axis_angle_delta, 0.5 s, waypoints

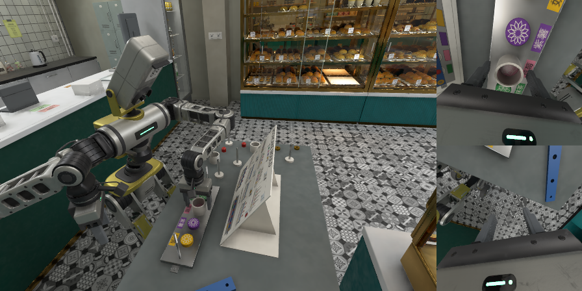R 294 -360 1043, 0 0 -100, 78 -62 0, 57. L 380 -61 900, 0 0 -100, -96 -29 0, 77. Base. Camera 783 -521 1529, -46 72 -52, 86 51 -6

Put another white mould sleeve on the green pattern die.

right position: 0.0 0.0 0.0
left position: 0.1 3.0 6.8
base: 0.0 0.0 0.0
